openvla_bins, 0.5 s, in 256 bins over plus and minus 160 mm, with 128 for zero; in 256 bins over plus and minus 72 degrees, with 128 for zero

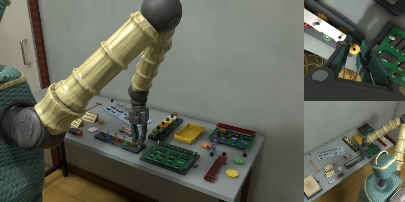R -57 171 1312, 0 92 39, 95 12 -28, 22. Base. Camera 715, 0 -93 -38

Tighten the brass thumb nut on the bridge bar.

128 128 129 129 225 169 38 128 128 128
